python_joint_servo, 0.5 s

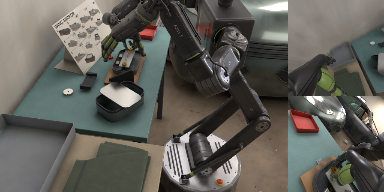R joints 93 42 -113 81 -68 104 25, 420 -299 897, -2 0 -100, -98 -20 1, 21, tips 15 28 125, 24 62 126, 7 65 126, -10 40 66, -21 39 59. L joints 103 62 -50 92 79 -109 24, 459 382 1273, 0 0 -100, -100 0 0, 96, tips 15 12 123, 21 -106 124, 4 -106 125, -13 -107 122, -28 -104 102. Torso joints 431. Base. Camera 467 1227 1791, -7 -77 -63, -100 8 1
right.servo_j([1.615, 0.724, -1.970, 1.406, -1.189, 1.808, 0.437])
right.gripper.move(0.021)
right.move_thumb(0.015, 0.028, 0.125)
right.move_index(0.024, 0.062, 0.126)
right.move_middle(0.007, 0.065, 0.126)
right.move_ring(-0.010, 0.040, 0.066)
right.move_little(-0.021, 0.039, 0.059)
left.servo_j([1.803, 1.082, -0.876, 1.597, 1.380, -1.894, 0.419])
left.gripper.move(0.096)
left.move_thumb(0.015, 0.012, 0.123)
left.move_index(0.021, -0.106, 0.124)
left.move_middle(0.004, -0.106, 0.125)
left.move_ring(-0.013, -0.107, 0.122)
left.move_little(-0.028, -0.104, 0.102)
torso.move(0.431)
base.move(0.000, 0.000, 0.000)

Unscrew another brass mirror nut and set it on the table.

right.servo_j([1.619, 0.722, -1.975, 1.397, -1.176, 1.807, 0.444])
right.gripper.move(0.002)
right.move_thumb(0.017, 0.048, 0.119)
right.move_index(0.022, 0.051, 0.122)
right.move_middle(0.006, 0.053, 0.121)
right.move_ring(-0.010, 0.040, 0.061)
right.move_little(-0.020, 0.039, 0.056)
left.servo_j([1.803, 1.081, -0.875, 1.596, 1.379, -1.895, 0.417])
base.move(0.000, 0.000, 0.001)
